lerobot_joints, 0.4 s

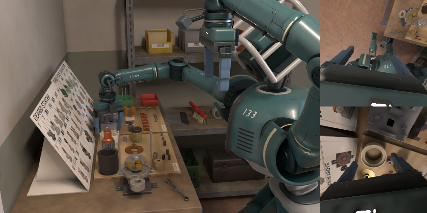R joints 112 57 -118 72 -76 85 -107, 523 -437 65, 0 0 -100, -87 -48 0, 98. L joints 170 37 -117 93 -27 114 -125, 263 187 417, 0 0 -100, 0 -100 0, 110. Torso joints 256. Base. Camera 502 987 625, -13 -94 -32, -99 14 -1
{"right_j1.pos": 112.0, "right_j2.pos": 56.6, "right_j3.pos": -117.6, "right_j4.pos": 71.6, "right_j5.pos": -75.9, "right_j6.pos": 85.3, "right_j7.pos": -107.5, "right_grip.pos": 89, "left_j1.pos": 170.3, "left_j2.pos": 36.8, "left_j3.pos": -116.5, "left_j4.pos": 92.8, "left_j5.pos": -27.0, "left_j6.pos": 114.2, "left_j7.pos": -125.0, "left_grip.pos": 100, "t1.pos": 256.0, "forward.pos": 0.0, "left.pos": 0.0, "turn_left.pos": 0.0}

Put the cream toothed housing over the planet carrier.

{"right_j1.pos": 109.6, "right_j2.pos": 56.8, "right_j3.pos": -117.7, "right_j4.pos": 72.0, "right_j5.pos": -76.5, "right_j6.pos": 82.7, "right_j7.pos": -107.2, "right_grip.pos": 89, "left_j1.pos": 170.3, "left_j2.pos": 36.8, "left_j3.pos": -116.5, "left_j4.pos": 92.8, "left_j5.pos": -27.0, "left_j6.pos": 114.2, "left_j7.pos": -125.0, "left_grip.pos": 100, "t1.pos": 256.0, "forward.pos": -0.2, "left.pos": -0.1, "turn_left.pos": 0.0}
